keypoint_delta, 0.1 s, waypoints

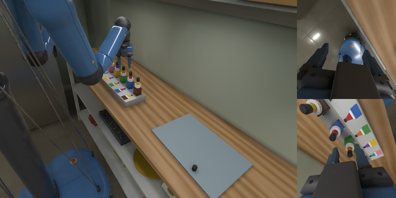R -103 385 863, 4 99 12, -98 6 -18, 44. L -541 439 1041, 0 100 4, 98 1 -19, 94. Base. Camera 555, 6 57 82, 100 -10 0

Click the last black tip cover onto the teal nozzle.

R554501416501500499501500499 L501500499499500501499499501 B500500500
